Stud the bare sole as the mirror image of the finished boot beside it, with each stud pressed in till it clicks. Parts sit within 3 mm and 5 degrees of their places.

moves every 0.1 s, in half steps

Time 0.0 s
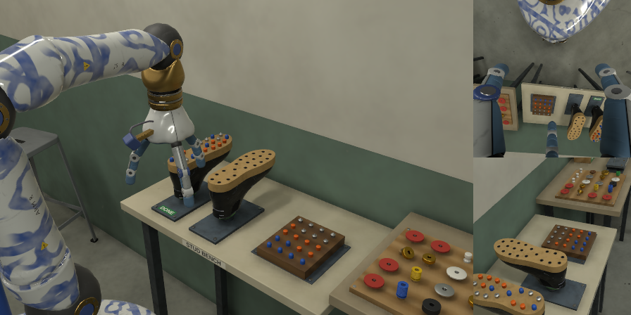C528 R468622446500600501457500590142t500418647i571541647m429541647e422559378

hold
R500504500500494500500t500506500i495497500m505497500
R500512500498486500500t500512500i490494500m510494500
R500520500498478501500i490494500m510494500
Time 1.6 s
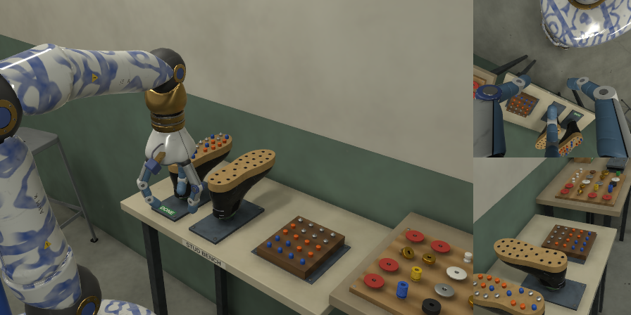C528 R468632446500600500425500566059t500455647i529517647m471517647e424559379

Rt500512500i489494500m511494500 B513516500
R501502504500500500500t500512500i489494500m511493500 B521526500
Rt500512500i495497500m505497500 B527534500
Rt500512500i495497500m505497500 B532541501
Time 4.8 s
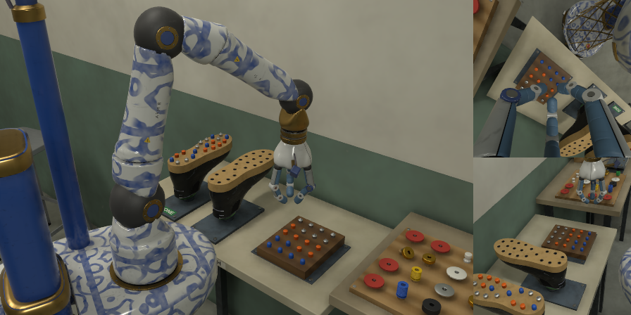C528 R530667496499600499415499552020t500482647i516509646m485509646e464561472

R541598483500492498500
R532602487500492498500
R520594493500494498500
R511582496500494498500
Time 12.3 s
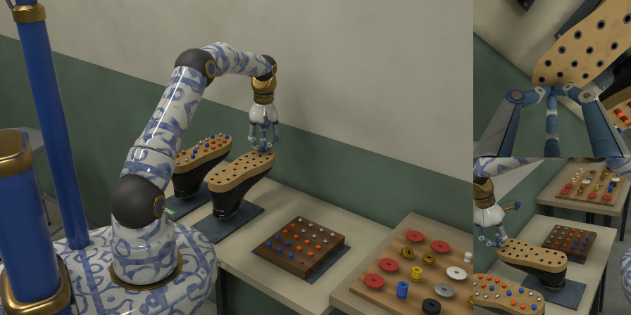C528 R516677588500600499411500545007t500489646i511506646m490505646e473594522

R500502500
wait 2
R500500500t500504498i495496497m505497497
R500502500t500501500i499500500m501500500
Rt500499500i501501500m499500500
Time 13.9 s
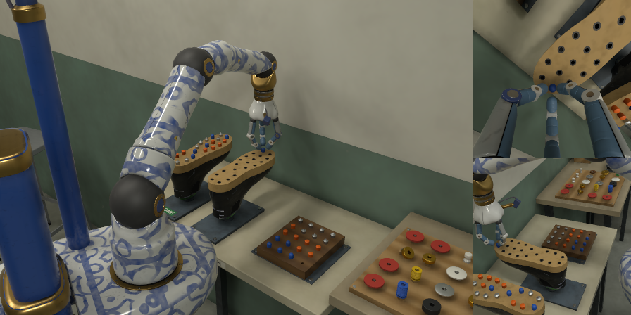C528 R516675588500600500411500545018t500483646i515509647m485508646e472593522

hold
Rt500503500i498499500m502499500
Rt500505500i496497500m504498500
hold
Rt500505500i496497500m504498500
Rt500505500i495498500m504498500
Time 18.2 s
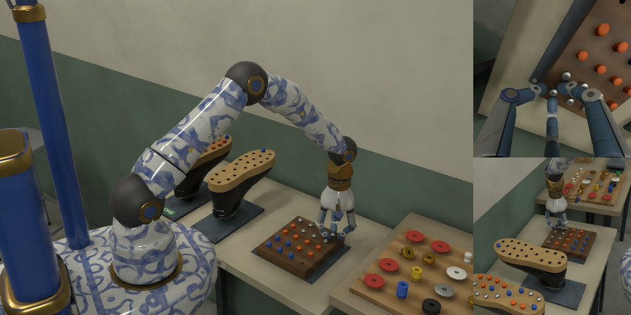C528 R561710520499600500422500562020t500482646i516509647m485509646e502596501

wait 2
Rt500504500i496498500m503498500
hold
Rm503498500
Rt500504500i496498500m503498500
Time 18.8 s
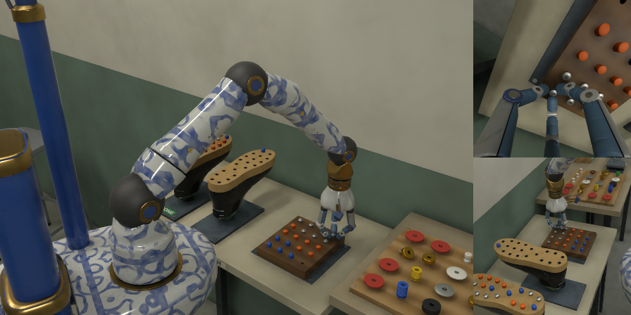C528 R562710520500600500422500562013t500486646i513508646m487508646e502596501

Rt500504500i496498500m503498500
Ri501500500m503498500
Rt500500501i499500500m501500500
Rt500502499i495497498m504498498
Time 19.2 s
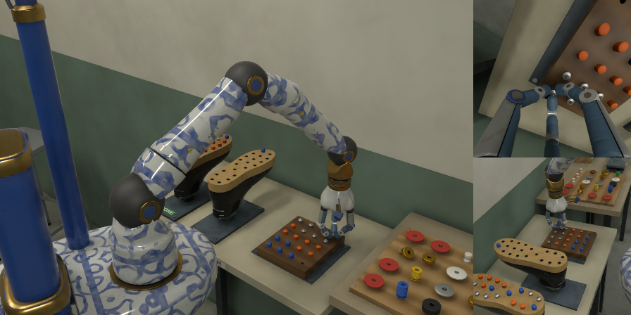C528 R562710520500600500422500562010t500489646i513507647m489507647e502596501

Rt500505497i490495495m508495496
Rt500507496i487493493m511493494
R498500501m510494494
R500490500i489494494
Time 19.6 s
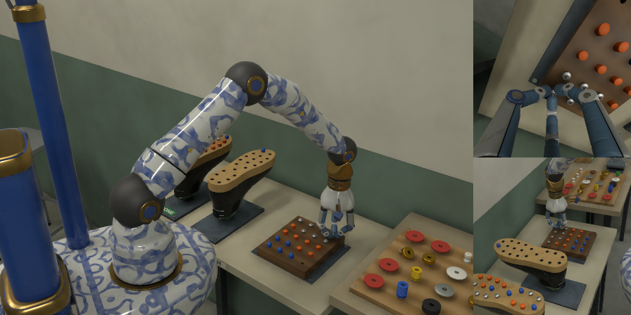C528 R562710520500600500422500562008t500489646i511506646m489506646e502596501

R500476500
R500460500
R496448507
R490436516500498500500e468470503
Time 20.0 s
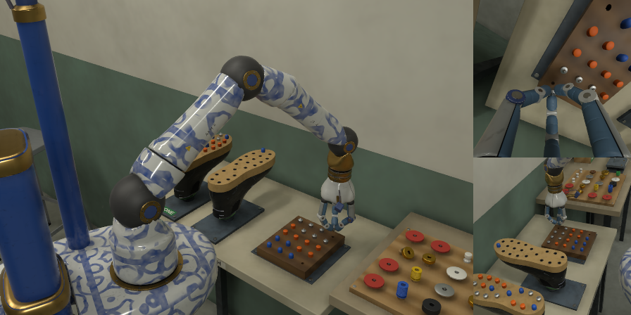C528 R561702521500600500422500562008t500489646i511506646m489506646e500592499

R480432530e461468507
R467432550500496500500
R460436562498494500500
R455440569498492500500
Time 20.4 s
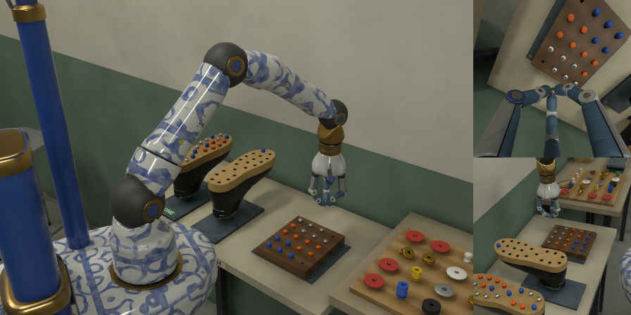C528 R555687531500600500420500560008t500489646i511506646m489506646e491585501

R452448573500492500500m510496495
R451454575500494502500
R451456577500494502500
R448458578500492500500
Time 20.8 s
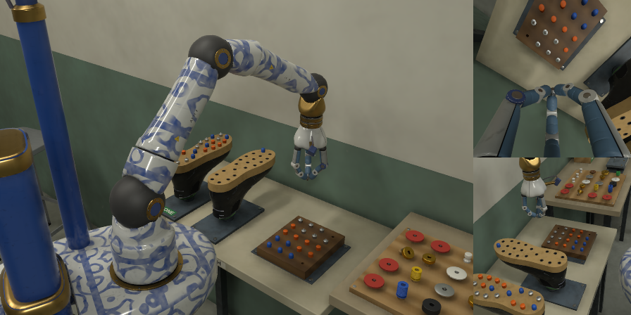C528 R544676548500600499417501555008t500489646i511506646m489506646e483582505

R448462578502492500500
R448468580502492500500e475510529
R447476582500492500500e475516535
R445484585500494500500e481522537
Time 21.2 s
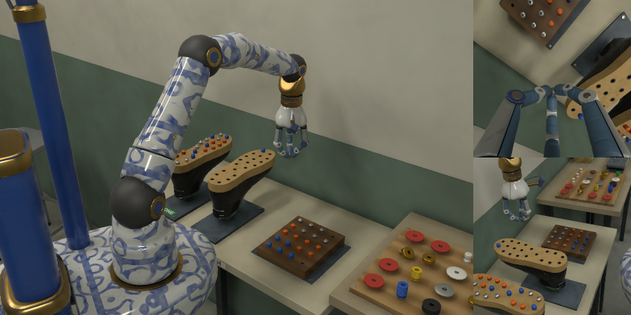C528 R532669565500600499413501550008t500489646i511506646m489506646e477584511

R450494581501494502500e485526536
R454506573501494502500
R464516557500494500500
R477522536
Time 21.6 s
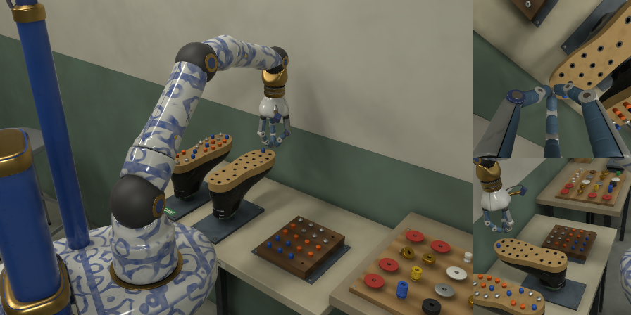C528 R523669580500600499411500546008t500489646i511506646m489506646e475590519

R488518516502498500500
R495508505502498500500
hold
hold
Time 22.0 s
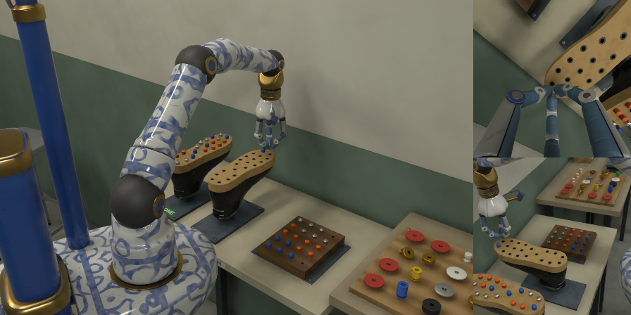C528 R521672584500600500411500545008t500489646i511506646m489506646e474592520

R502500500
hold
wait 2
R500510498
R501522496m511497495
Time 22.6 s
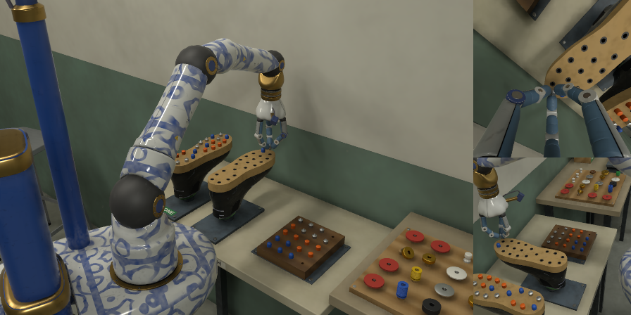C528 R521673584500600500411500545008t500489646i511506646m489506646e474592520

R500524498
R500518498
hold
R500502500
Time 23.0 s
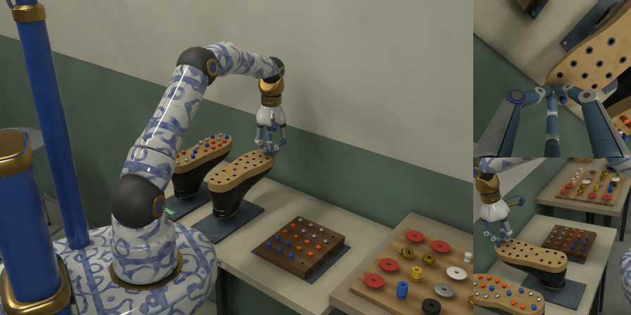C528 R521677583500600500411500545008t500489646i511506646m490506646e475593520

hold
hold
Rt500510495i485493492m514494492
R500500500t500520487i473486480m526486480
R500506500t500530477i462480463m537480464
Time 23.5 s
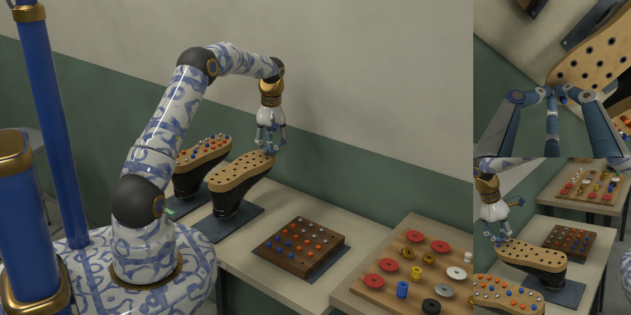C528 R521677583500600500411500545006t500491645i511506646m491506645e475593521

R500514500t500530476i461479461m537480462
R498520500t500529478m536481464
R499532498t500521485i465480467m532482470
R498532500t500520486i467482471m530483472
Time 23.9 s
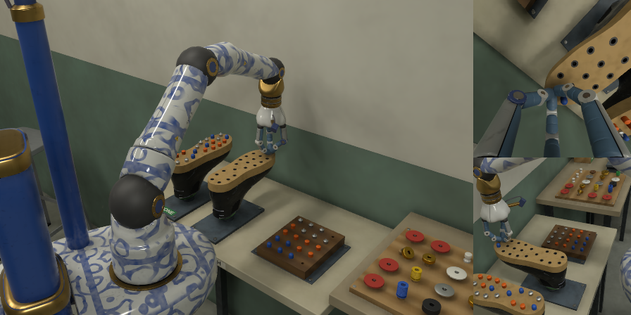C528 R521677583500600501411500545000t500495642i510505644m492504644e475593520

Rt500519487i468482473m529484474
Rt500516490i472485478m526486479
Rt500512493i476487483m522488484
R498530500t500508496i483491490m515492491
R498516500t500503498i494497497m505497497
R498502500t500500499i500501500m500501500
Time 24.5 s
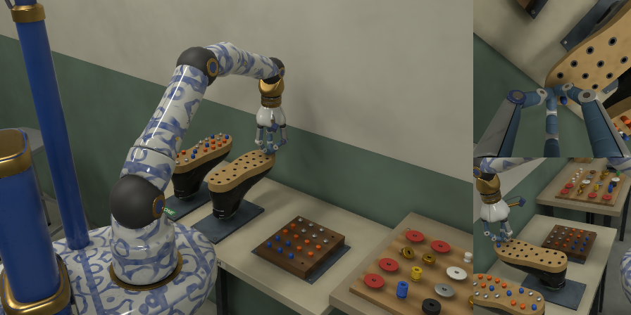C528 R521677583500600500411500545002t500494642i511505645m492503644e475593520

R498498500t500500499i501501500m499501500
R498496500t500499499m498502500
R500486500t500499500i501501500m498502500
R501474496i501501500
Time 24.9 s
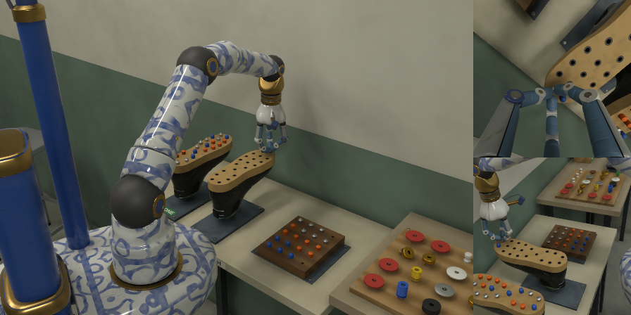C528 R521675583500600500411500545005t500492642i512506645m490505644e475592520

R506466477t500496502i502502500m497502501
R513462454t500493503i502502501m497502502
R522472427t500492503i503502501m496503502
R527488406t500494503
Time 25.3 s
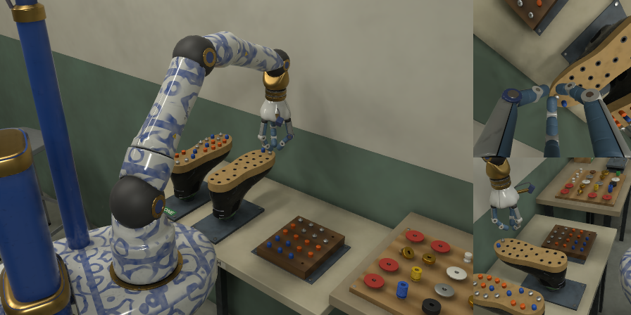C528 R524669571500600500411500545015t500485645i514508646m486508646e474584513

R527504397t500496502i502501501e496456450
R527514397e496466456
R528524400
R528530400t500499500
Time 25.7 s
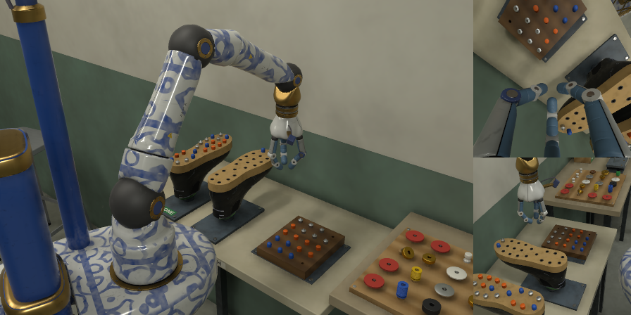C528 R530673548500600500411500545019t500483646i516508647m485509646e474576502

R528534400
R526538401
R525540405
R527542406
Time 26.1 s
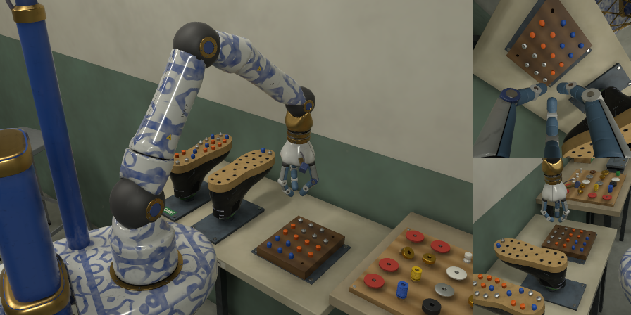C528 R536682527500600500411500545019t500482646i516509647m485509646e478573494

R527546406e525502483
R524550409
R522556415
R523564421
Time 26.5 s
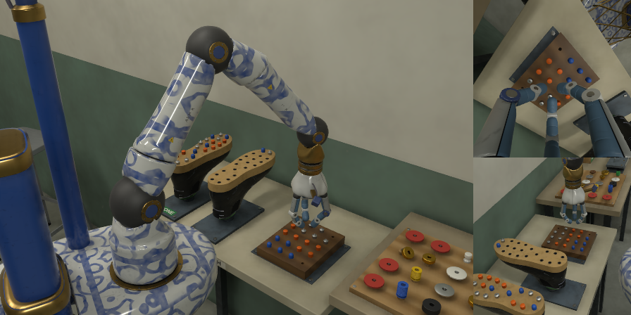C528 R542694507500600500411500545019t500482646i516508647m485509646e485574490

R516566442
R509564463
R504554482
R501542496
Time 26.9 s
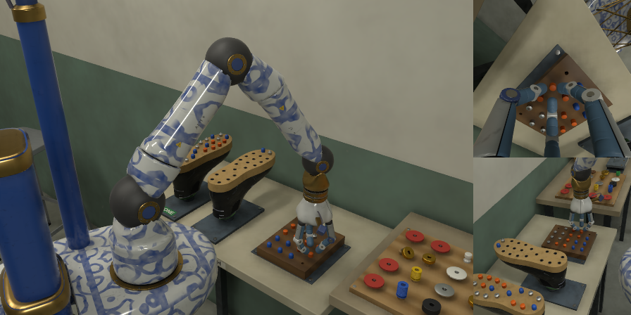C528 R544706500500600500411500545019t500482646i516508647m485509646e494580489

R500528500
R498518501
R500508502
R500502500
Ri500501500
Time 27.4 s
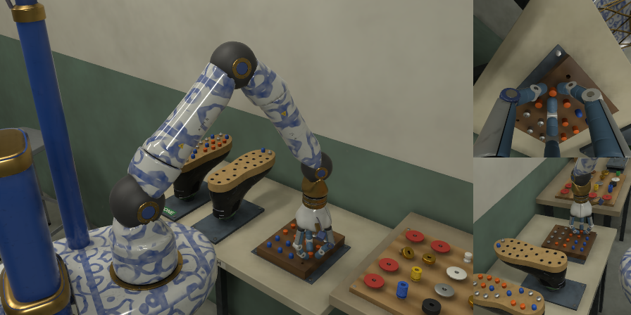C528 R543710500500600499411500545019t500482646i516509646m485509646e496582490

hold
Rt500502500i498499500m501499500
Rt500504500i496498500m503498500
hold
Rt500504500i496498500m504498500
Rt500504500i496498500m504498500
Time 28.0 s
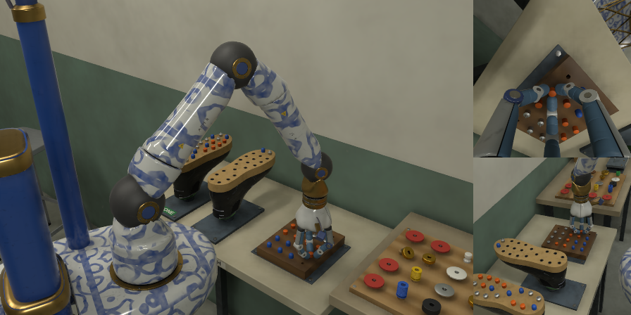C528 R543710500500600499411500545011t500487646i512507647m488507646e496582490

Rt500504500i496498500
Rt500501499i498499499m501499499
Rt500503498i494497497m505497497
Rt500507496i490494494m510495494
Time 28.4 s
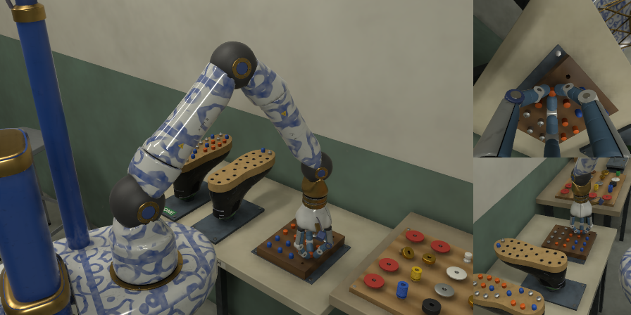C528 R543710500500600499411500545009t500487646i511506646m489506646e496582490

Rt500508496i489494494m511494494
R500500500
R500492500e493496504
R500482500e487492501
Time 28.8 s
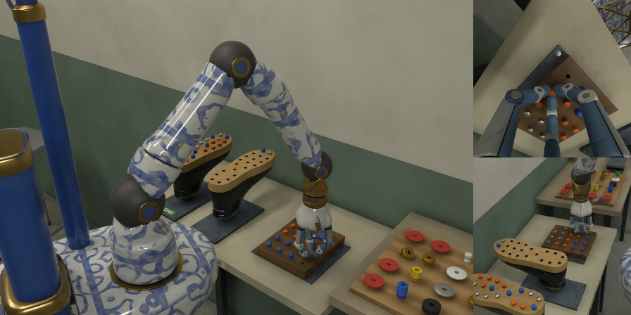C528 R543709500500600499411500545008t500488646i510506646m490506646e496582491

R500468500e483484494
R500454502e475476492
R495442513e465472494
R489432528e458470496
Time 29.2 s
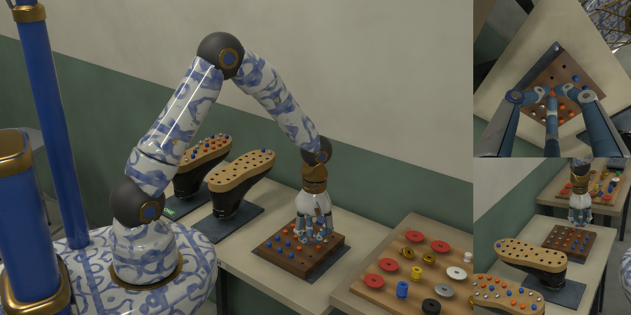C528 R543698502500600500411500545008t500488646i510506646m489506646e490577489

R480430549e452472501
R472432567e451476507
R467440578e456484512
R465446584e461488515
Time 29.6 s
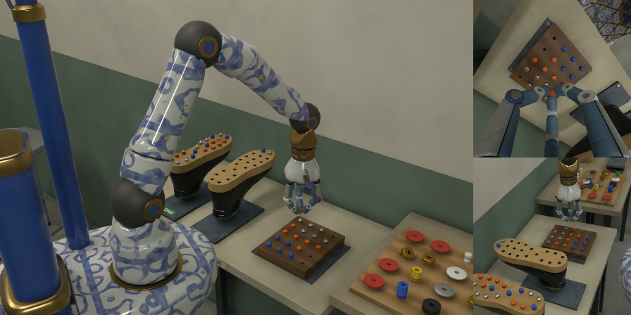C528 R537685515500600499411501545008t500488646i510506646m489506646e479572490

R464452588
R462456590
R462460590
R464464592
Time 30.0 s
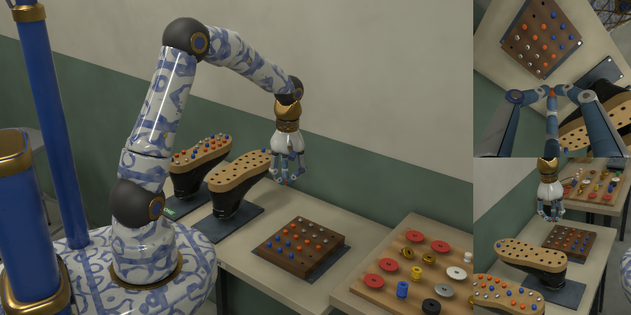C528 R528674537500600499411501545008t500488646i510506646m489506646e473571494

R461468594
R461474594
R461478595e486520542
R460486597e486526548
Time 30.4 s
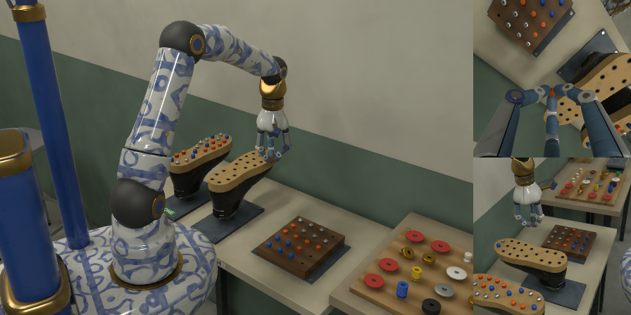C528 R519668558500600499411500545008t500488646i510506646m489506646e469574502

R458494599
R461500595
R464506588
R467514576
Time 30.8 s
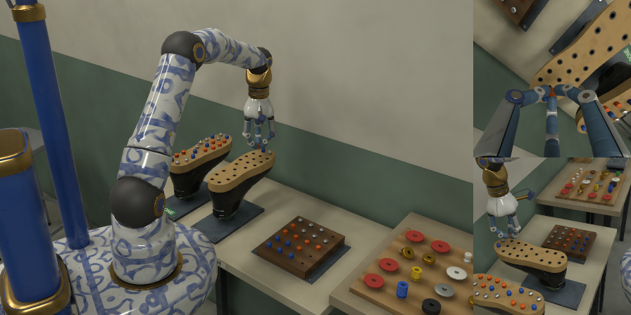C528 R511669579500600499411500545008t500488646i510506646m489506646e468582513

R477520554
R486520534
R494512515
hold
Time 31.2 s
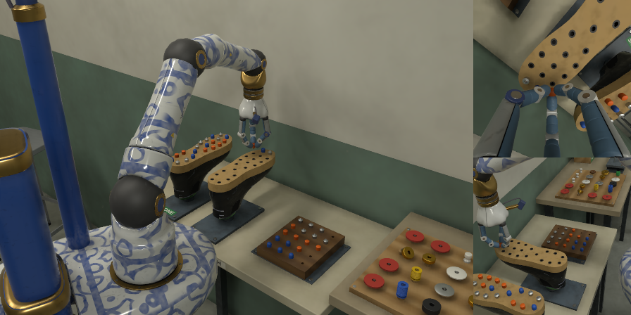C528 R508672585500600499411500545008t500488646i510506646m489506646e468587519

R500500498
hold
hold
R500512498
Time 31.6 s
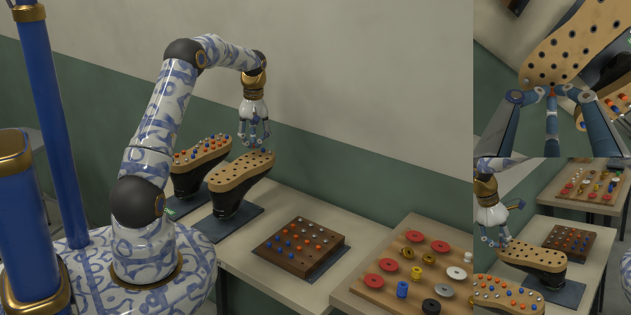C528 R508672585500600500411500545008t500488646i510506646m489506646e468587519

R500522498
R500522500
R500518500
R500510500
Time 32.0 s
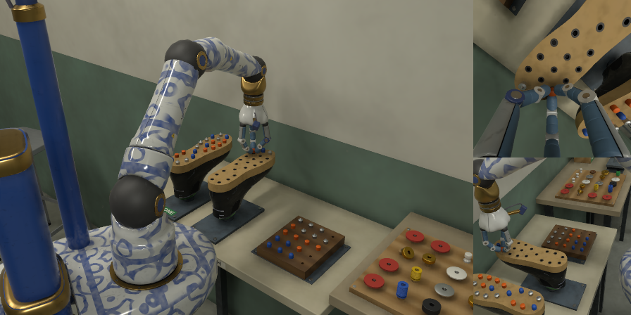C528 R508677585500600500411500545008t500488646i510506646m490506646e469588519

hold
hold
R500502500t500505497i492495495m507496496
Rt500502499i497498499m502499499
Rt500499500i501500500m499500500
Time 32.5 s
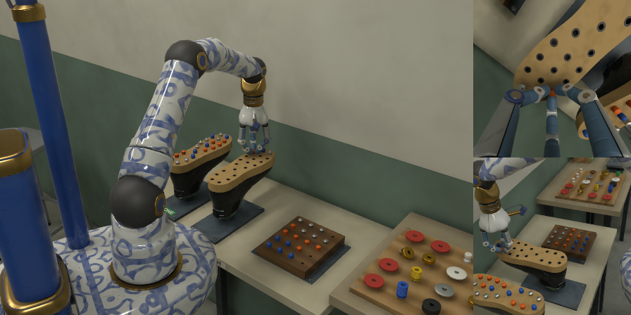C528 R508678585500600500411500545008t500488646i511506646m490506646e469588520

Rt500499500i501501500m499501500
Rt500498500i502501500m498501500
Rt500498500i502501500m498501500
Rt500498500
R500498500i502501500
R500488500t500499500i501501500m499501500
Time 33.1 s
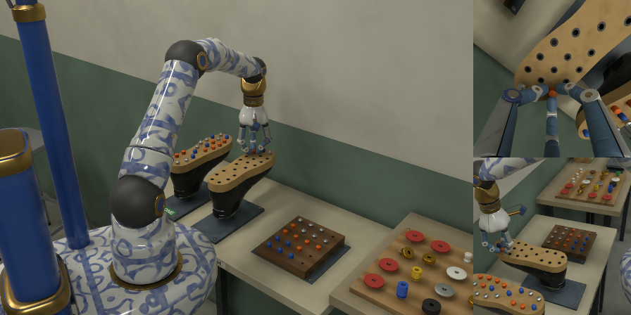C528 R508677585500600500411500545015t500484646i514508647m487507646e469588520

R500478500t500499500i501501500
R500484498m499501500
Rt500499501
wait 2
Rt500505500i496498500m503498501
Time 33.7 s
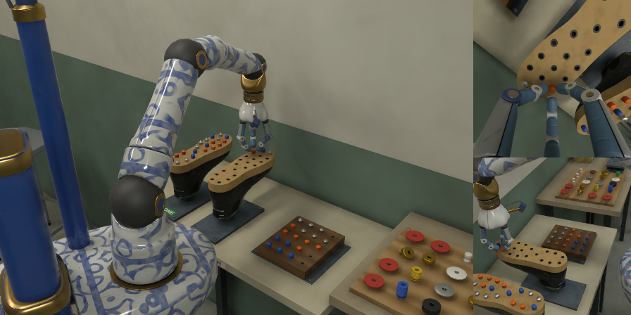C528 R508675585500600500411500545018t500483647i515508647m486508646e469588519

Rt500506500
Rt500506500i495498500m504498500
Rt500506500i495497500m505497500
Rt500506500i495497500m505497500
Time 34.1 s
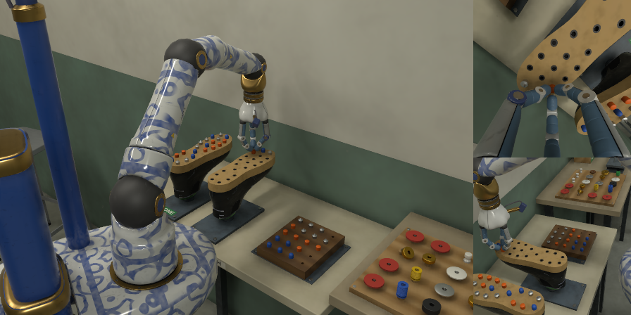C528 R508675585500600500411500545007t500490647i510506647m489506647e469588519

Rt500506500i495497500m505497500
Ri495497500m505497500
Rt500504498i496497498m505497498
R500504500t500506497i494496496m507496496
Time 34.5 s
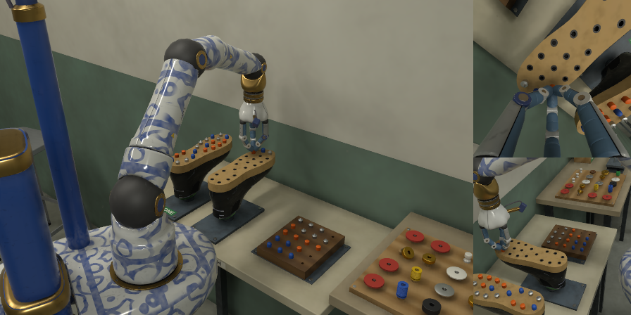C528 R508675585500600500411500545000t500493648i507504648m493504648e469588519

R500516500i494496496m506496496
R500524500t500512494i486492492m514492492
R500532500t500525484i471483477m528483477
R500536500t500535472i461477458m539477458e495512511
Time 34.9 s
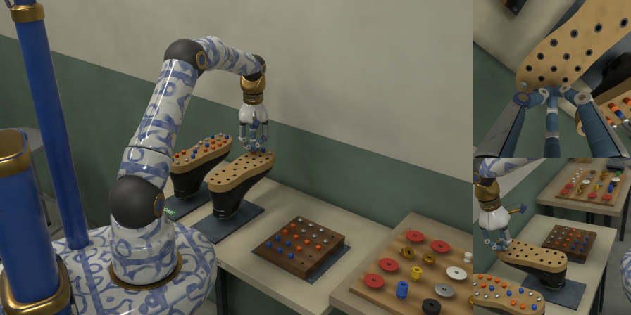C528 R508676585500600500411500545000t500494647i507504647m493504647e469588519

Rt500535471i459476455m540477455
hold
hold
R502510500t500531475i462478461m537478461
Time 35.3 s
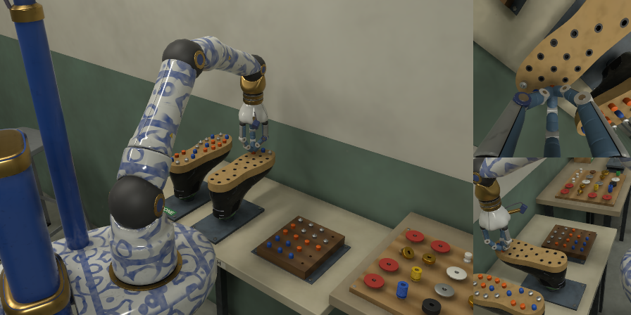C528 R508676585500600501411500545000t500495647i507504647m493504647e468588520

R502486499t500515488i478487481m522487481
R517468481498502500500t500495498i500500496m500500496
R535454459500504498500t500487500i509504499m491505499
R551470434500506500500i510505501m490505501
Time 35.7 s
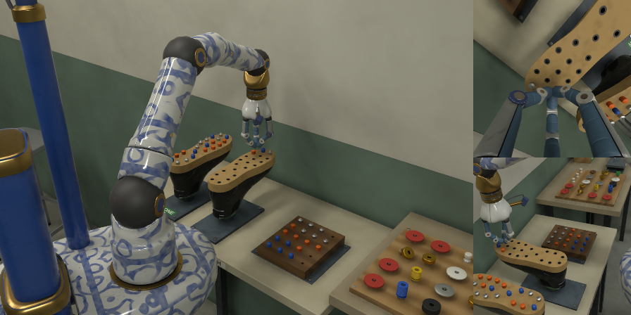C528 R512670581500600500411500546002t500491645i508504644m492504644e469585516

R564488421500506500500
R570500414500506500500
R568510413500508500500
R566524415500508500500e522492477
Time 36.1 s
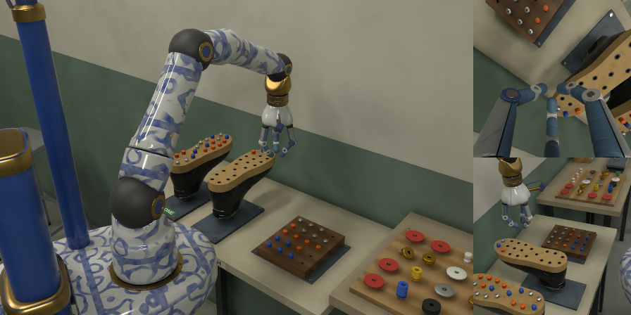C528 R524669565500600500413500550019t500482646i515509646m485509646e474579507

R565534417498508500500
R564544421498508500500
R562550422500508500500
R559556426500508500500
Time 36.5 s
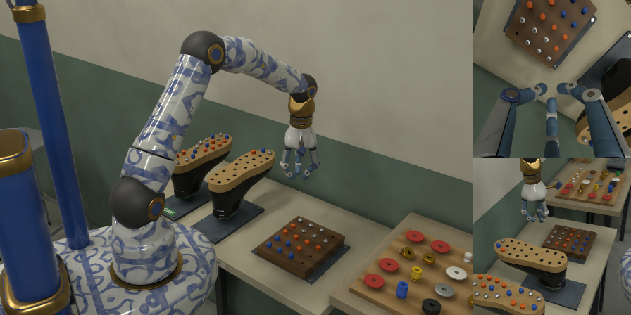C528 R539678547500600500417500555019t500482646i515509646m484509646e481580503

R556562429500508500500
R551572434500508500500
R545576441499508498500
R533574458499506498500e537536509
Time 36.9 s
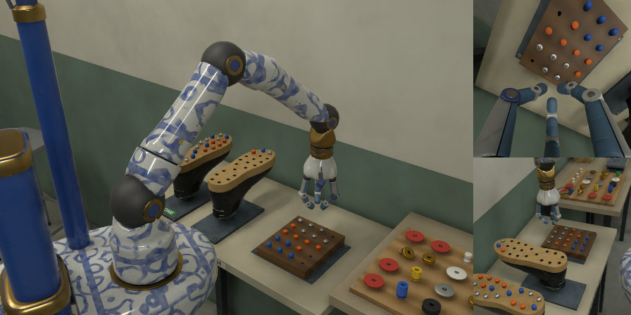C528 R552695530499600500421500561019t500482646i515509646m484509646e492586501

R518570476500504498500e530536511
R509558488e522530509
R503544497e516522510
R500528500500500500500
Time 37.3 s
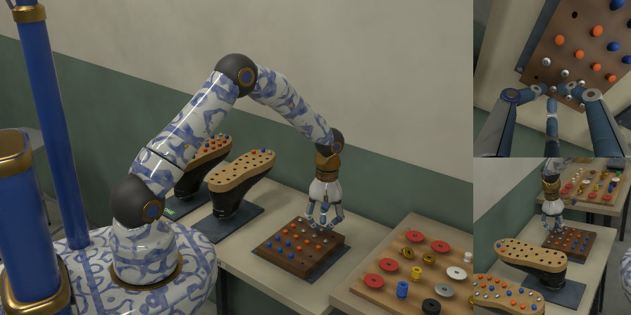C528 R555708526500600500422500562019t500482646i515509646m484509646e497593504

R498518500
R498508500
hold
hold
R500502500t500504500i496498500m504498500
